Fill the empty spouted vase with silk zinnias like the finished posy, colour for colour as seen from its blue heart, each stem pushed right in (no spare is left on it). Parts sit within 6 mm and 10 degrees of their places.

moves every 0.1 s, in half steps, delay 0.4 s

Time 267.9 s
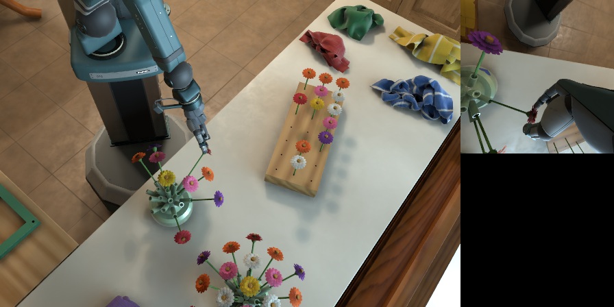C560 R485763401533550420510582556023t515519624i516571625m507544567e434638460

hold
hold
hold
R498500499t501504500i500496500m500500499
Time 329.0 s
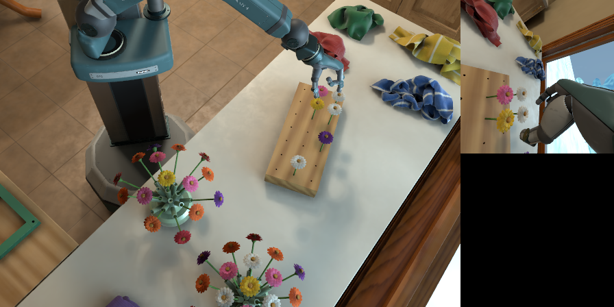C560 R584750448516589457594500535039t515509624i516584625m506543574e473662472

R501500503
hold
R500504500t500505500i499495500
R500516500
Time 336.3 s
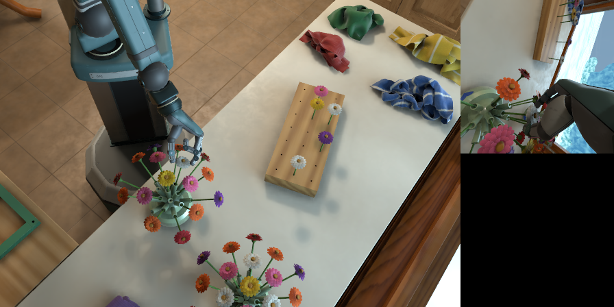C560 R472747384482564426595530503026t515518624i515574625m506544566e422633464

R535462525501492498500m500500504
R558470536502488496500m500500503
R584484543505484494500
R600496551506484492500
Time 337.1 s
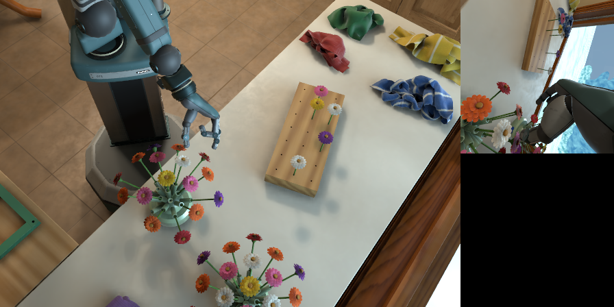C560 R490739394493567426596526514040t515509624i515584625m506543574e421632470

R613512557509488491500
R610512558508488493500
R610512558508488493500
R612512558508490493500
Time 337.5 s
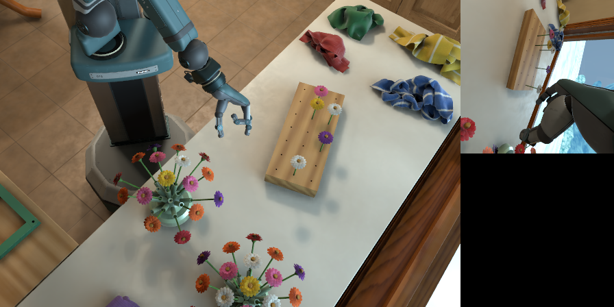C560 R513740405504571429595520526040t515509624i515584625m506543574e431635468

R611514556510492493500
R611514556510492493500
R611514556510492493500
R610514558510494493500
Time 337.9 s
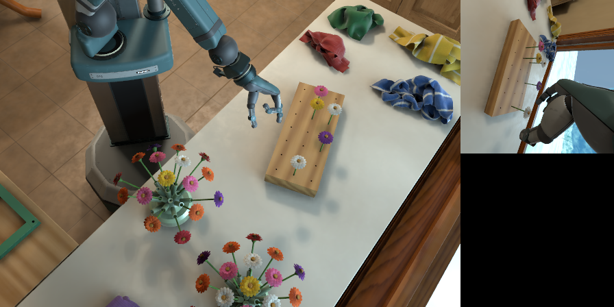C560 R536743416513574434593513534040t515509624i515584625m506543574e443639467

R610516558510496493500
R609518555510496493500
R605522553510496493500
R598526550509496495500
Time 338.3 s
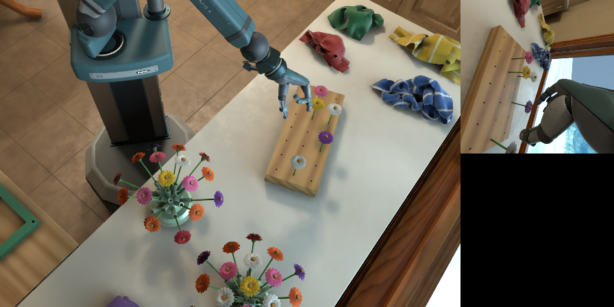C560 R559746427519578440592508539040t515509624i515584625m506543574e457647467

R574530536506498496500
R545530523
R519520511502500496500
hold
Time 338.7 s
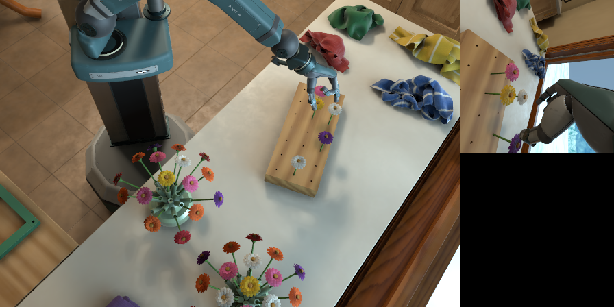C560 R580750437523581446591502541040t515509624i515584625m506543574e470659468

hold
hold
hold
hold
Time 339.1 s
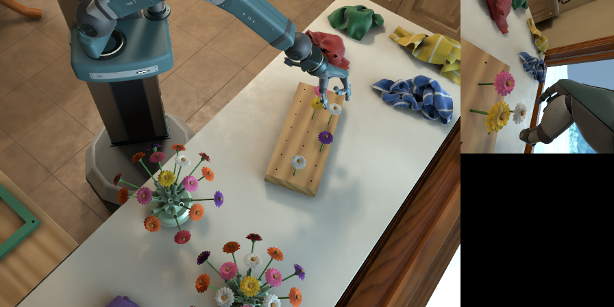C560 R586755440524582448591500542040t515509624i515584625m506543574e475665469

hold
R499500502
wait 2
R500498500
hold
R500508500t500505500i500495500
R501524498
R501536498t500505500i500495500
R499534497t500504500i500495500
R498524499t500503500i500495500
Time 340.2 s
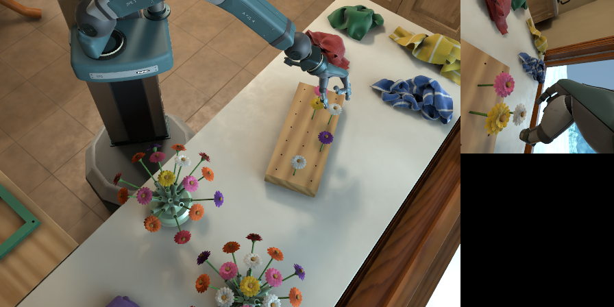C560 R587755441524582448591500542040t515509624i515584625m506543574e475665469

Rt500503500i500495500
Rt500504500i500495500
Rt500504500i500495500
R500500500t500502500i500497500
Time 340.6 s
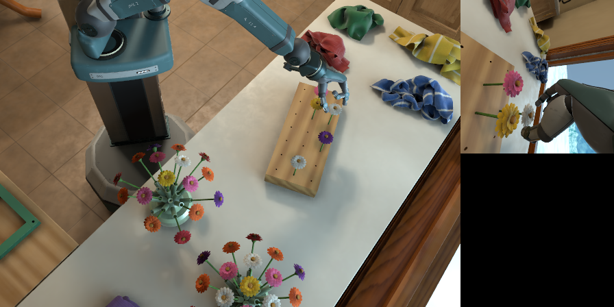C560 R587761440524582448591500542030t515515624i515577625m506543574e477668468

Rt500504499i500496499m500500497
R500490500t500505499
R500474500t501507499i501494499m500500497
R499452502m500500497
R499432502m500500497
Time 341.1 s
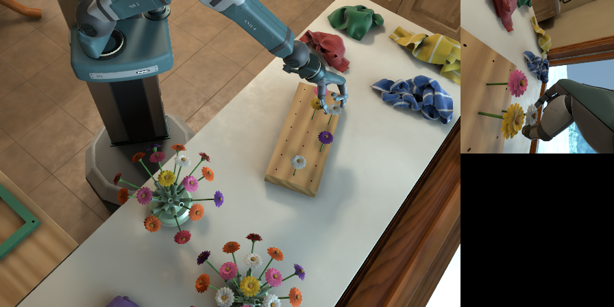C560 R587762440524582448591500542027t515517624i515573626m506543573e477668468

R489428490501502503500m500500497
R471436473502506505500
R448452451503510508500
R429464434502514510500
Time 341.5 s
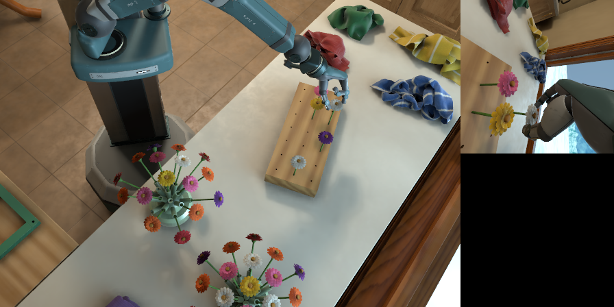C560 R587753440524582448591500542025t515518624i515573625m507544569e474664469

R416470424504516511500
R412474419505518513500
R412478418505520513500t500505500m500501499
R413480416506520511500
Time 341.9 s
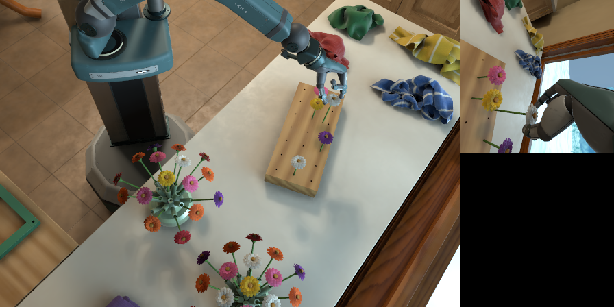C560 R577742432517584448593503536025t515518624i516572625m507543567e466655467

R412482415506520511500
R409484416506520511500
R410484414506522511500
R412484415506522511500
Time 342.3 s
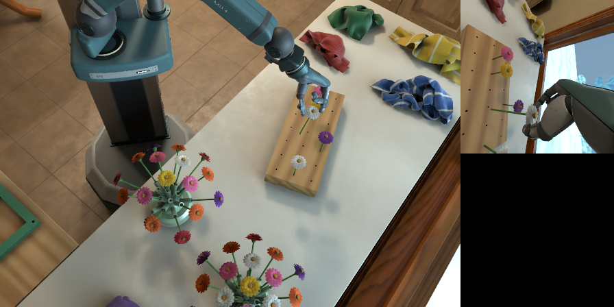C560 R558737415503587450597510523025t515518624i516572625m507544567e456648463

R410486414507522510500
R411488412507522510500
R411490412507524510500
R411490412507524508500
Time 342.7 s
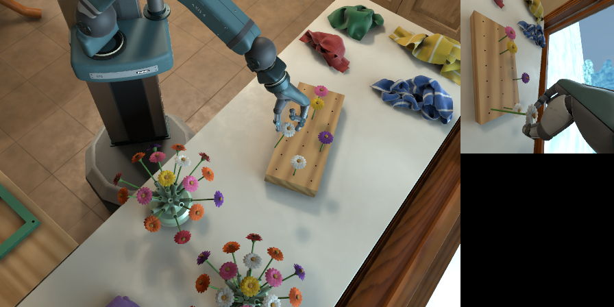C560 R539734399489588454598517509025t515519624i516572625m506544566e448645459

R408492413506524507500
R408494413505524504500
R408498413505524504500
R407502415505524504500
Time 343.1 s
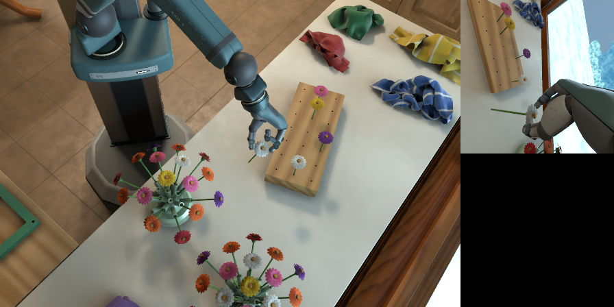C560 R520732382476590462597523493024t515519624i516572625m506544566e443643453

R402506422503524503500
R397510428504524502500
R393510442504524502500
R391510454505524503500
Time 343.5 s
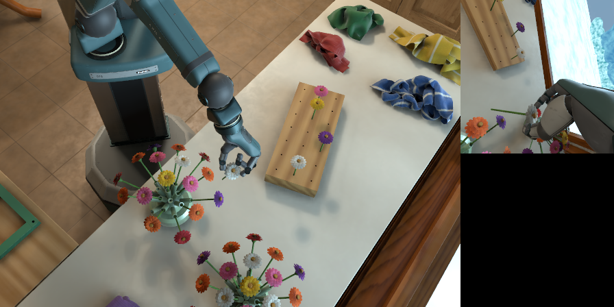C560 R501732364468590471594526477024t515519624i516572625m506544566e438644447

R402508468507522503500
R423504480505518503500
R452502489504510502500
R478500496
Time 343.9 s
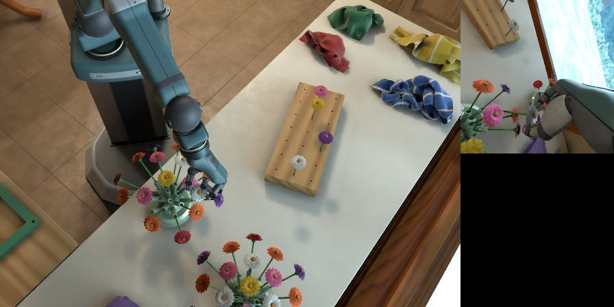C560 R479734353462590480588529462024t515519624i516572625m506544566e431645442

Rt501506499i500495499
hold
hold
R498508504
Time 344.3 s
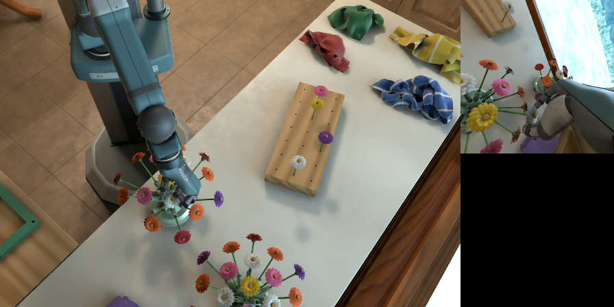C560 R468734350460590486584531455024t515519624i516572625m506544566e428644441

R497516505498498499500
R498522508
R498524510
R497530512
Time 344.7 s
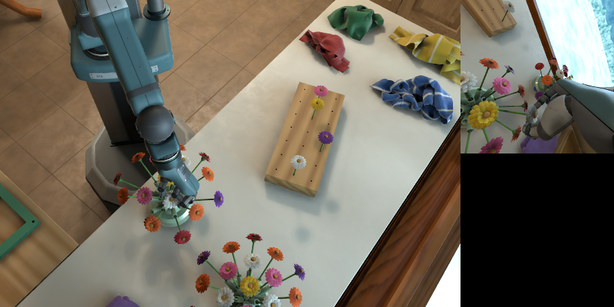C560 R468735350459590486584531456024t516519624i515572625m506544566e428644441

R496534514
R495534515
R496530514
R498518508
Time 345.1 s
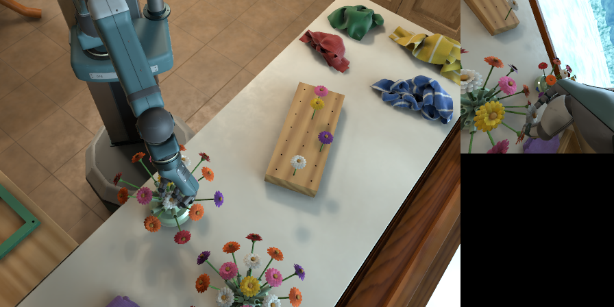C560 R467740352460590485584530456024t516519624i515571625m506544566e428644441

hold
hold
hold
Rt500502500i501497500
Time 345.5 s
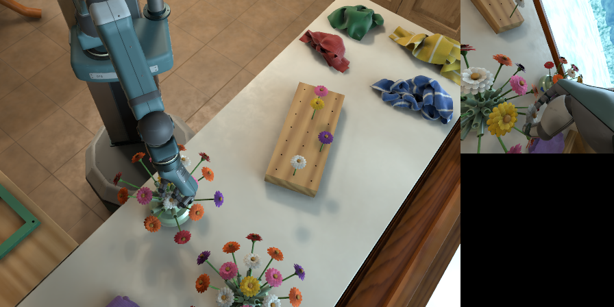C560 R467746355460590485585530456023t516519624i515571625m506544566e428644441

R500500500t500499500i500500501
Rt500498500i500502500
Rt500496500i500504500
R498496499t500490500i500512499m500500502
R500490496t500491500i500511500m500499505
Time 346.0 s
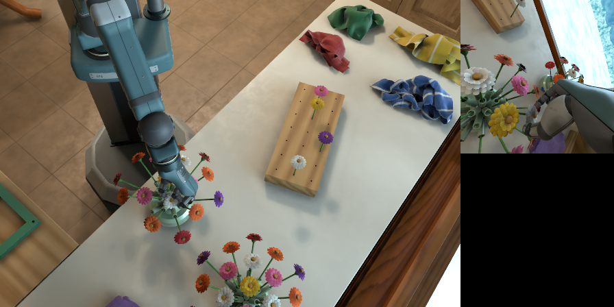C560 R467746355460590485585530456024t516519624i515572626m506544566e428644441

R502476490t500494500i500507500m500499505
R509464486m500500505
R526462492499500497500m500500503
R547468504498502495500
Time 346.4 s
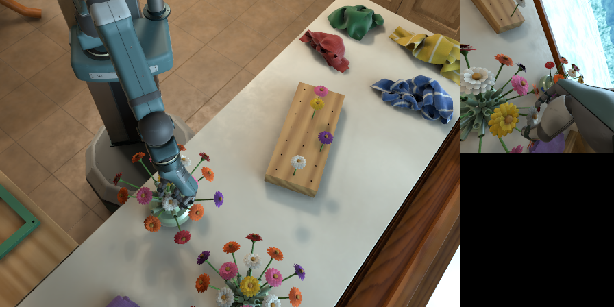C560 R467745355460590485584530456037t515511624i515582625m506544569e428644441

R573484523500502491500t500501500m500500501
R596496540501504487500
R605506549500504485500
R608510552500504485500
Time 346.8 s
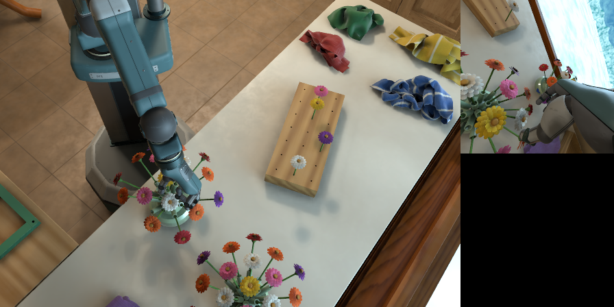C560 R472738353461591485585528455040t515509624i515584625m506544573e429644442

R608514552503504484500
R610516553503504484500
R609516555503504484500
R606516556504506482500
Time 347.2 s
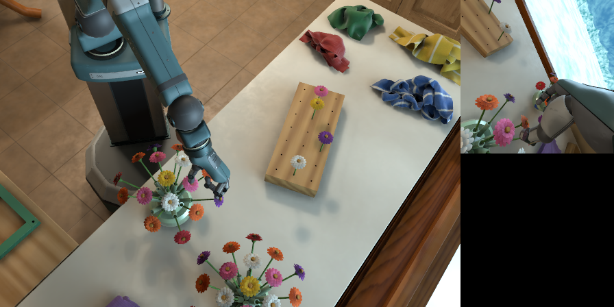C560 R493739362470594486586520453040t515509624i515584625m506544574e435645445

R607518554506506483500
R607520554506506483500
R607520554508506484500
R605520555508506484500
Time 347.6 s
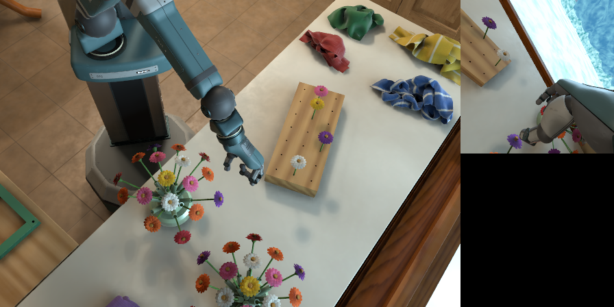C560 R516742373481598490586512451040t515509624i515584625m506544574e444648446

R601526553508506484500
R593530547507504485500
R568534534505504489500
R539534520503502493500
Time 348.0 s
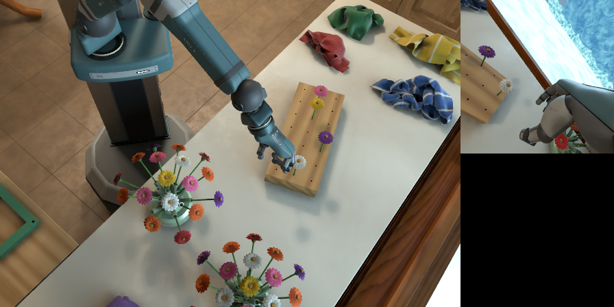C560 R538747384492600496585505447040t515509624i515584625m506544574e454654447

R515520509
R504506506
hold
R500500500
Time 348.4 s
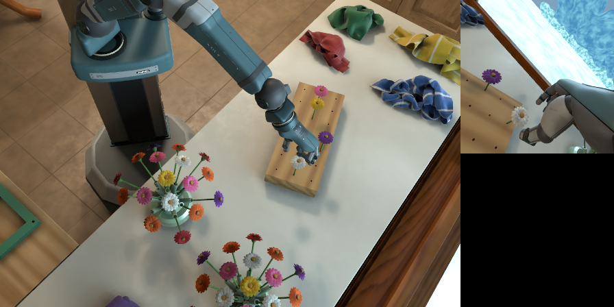C560 R553754391499600500584501445040t515509624i515584625m506544574e462660448

R501504498t500505500i500495500
R498516499
R498530499i500495500
R500536500t500504500i500495500
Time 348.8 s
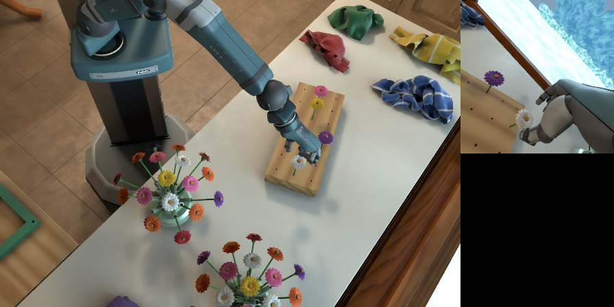C560 R554754392500600500584500445040t515509624i515584625m506544574e462661448

R500532500i500495500
R500518500t500503500i500495500
Rt500504500i500495500
Rt500504500i500495500
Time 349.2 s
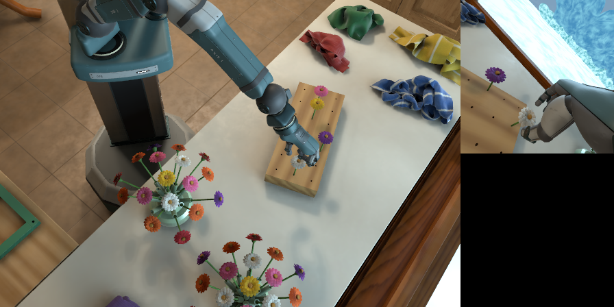C560 R554760392500600500584500445032t515514624i515578625m506544574e464663447

Rt500501500i500498500
Rt500505499i501495499m500500498
R498496499m500500497
R498482499t500507499i500494499m500500497
R500464500m500500497
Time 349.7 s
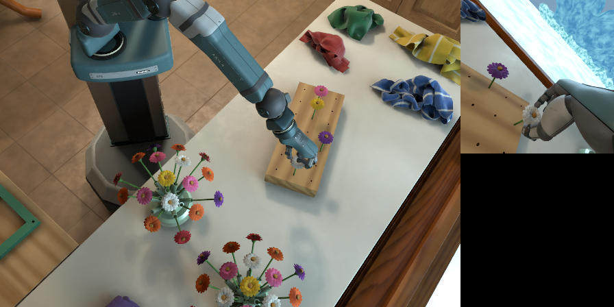C560 R554762392500600500584500445027t515517625i515573626m507544574e464664446

R500440500m500500497
R495428502500502500500m500500497
R471428506504506502500
R442440511505510503500
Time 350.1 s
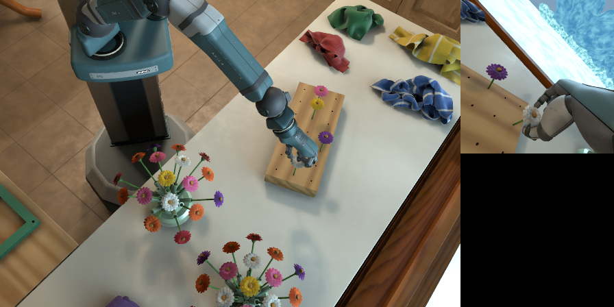C560 R554758392500600500584500445025t515518624i515572625m507544571e463662447

R412452514507514503500m500500498
R390460519511518505500
R379466519511520505500
R376470520512522503500
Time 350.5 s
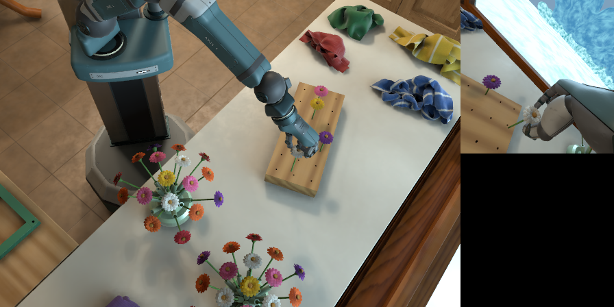C560 R548744393500600502582501442024t515519624i515572625m507544568e456654451

R375474517512524503500
R373474516512526503500
R372476514512528503500
R371476513512530503500
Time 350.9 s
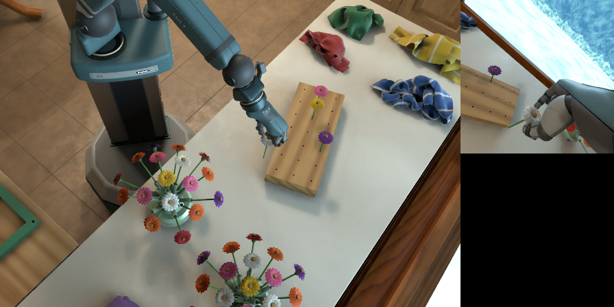C560 R524737398499600509572507432023t515519624i515571625m507544566e440641458

R370478510512532503500
R367480507511534501500
R368482500507538499500
R366484493506542496500
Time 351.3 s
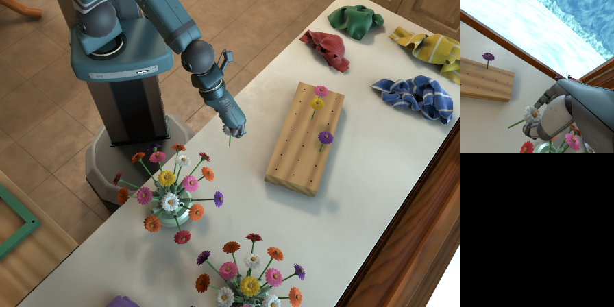C560 R498731402501598517557514419023t515519624i515571625m507544566e423633468

R364490484505548494500
R365498473502552492500
R372508454495556487500
R383516435488558483500
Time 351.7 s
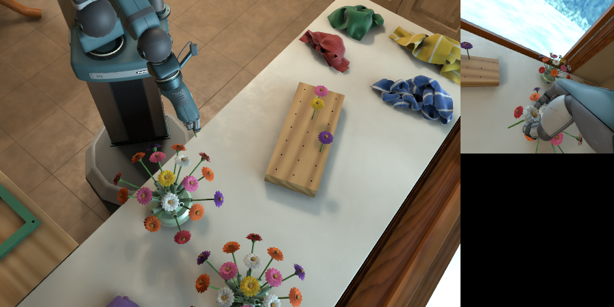C560 R472727403508597522534518408023t515519624i515571625m507544566e409630481

R408528413483556479500
R433534403480548477500
R458532414480536482500
R476522438484522486500
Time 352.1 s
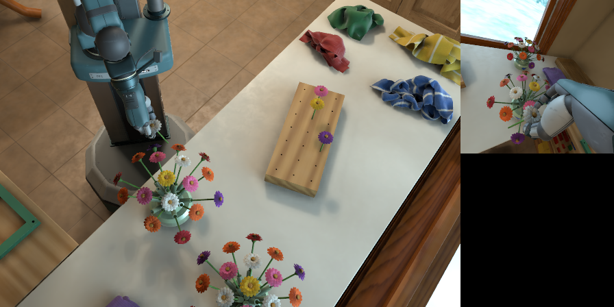C560 R448728395525596512497514401023t515519624i515571625m507544566e406630488

R487512465490512493500
R493504486
hold
hold
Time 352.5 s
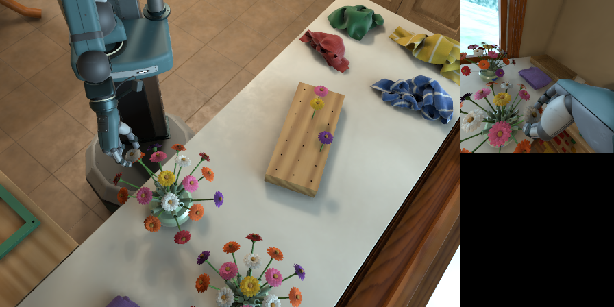C560 R440734378539592493472504404023t515519624i515571625m507544566e409630477

hold
hold
R503508499497498501500
R506514496
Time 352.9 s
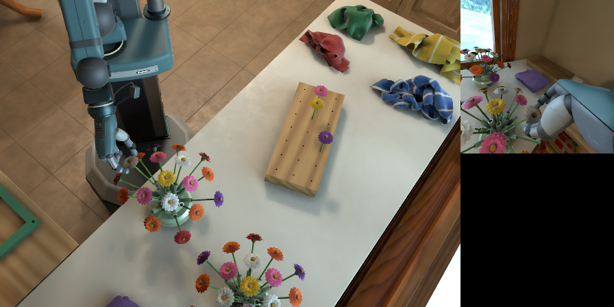C560 R439735376540591490470503405023t515519624i515571625m507544566e409630475

R509520495499498502500
R509524495500498500500
R512530497500496500500
R515536496
R513534495500496500500
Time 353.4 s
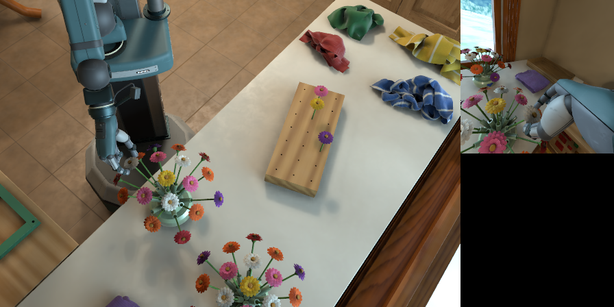C560 R440737375540591489471502404023t515519624i515571625m507544566e410630472

R511530494
R507518499
hold
Ri501494499
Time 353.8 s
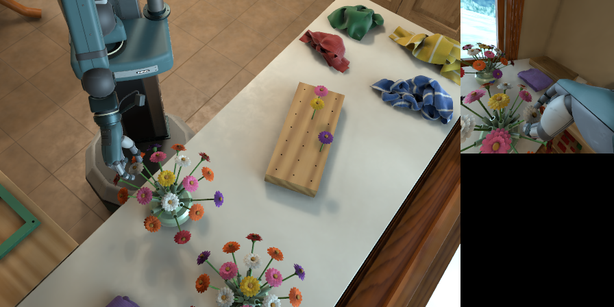C560 R442743375540591491473502404023t515519624i515571625m507544566e412632466

hold
hold
R501500498t500504500i501496500
Rt500501500i500499500
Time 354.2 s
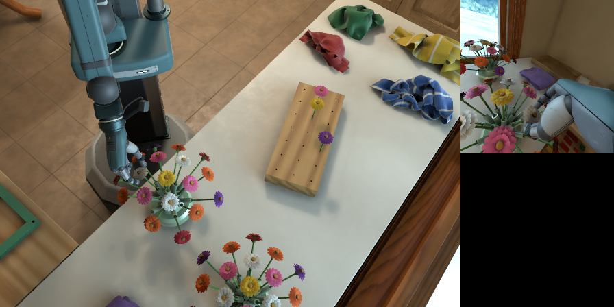C560 R443746374540591491474502403023t515519624i515571625m507544566e413632463

Rt500499500i500501500
Rt500497500i500503500
R499496502t500495500i500505500
R497492503t500489500i500513500m500500504
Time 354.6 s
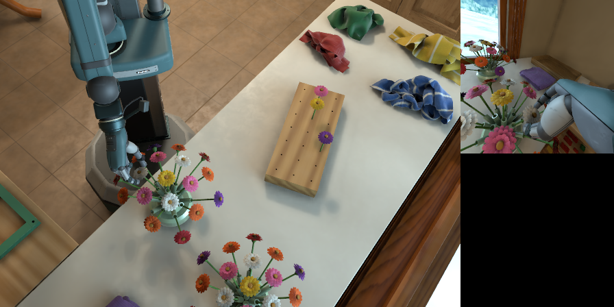C560 R444746374540591491474502403024t515519624i515571626m507544566e413632463

R489478504500502500500t500493500i500511500m500500506
R487462505i500507500m500500506
R506454511498498499500m500500504
R534454522495494496500m500500503
R571462533494486493500
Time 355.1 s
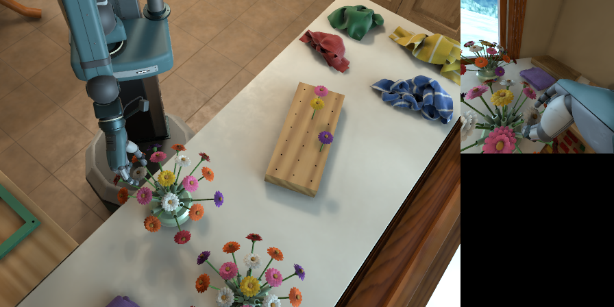C560 R443745374540591491474502403036t515511624i515580626m507544568e412632465

R601470538494478493500
R618482539495476491500
R623492539496476489500
R626500538496476489500
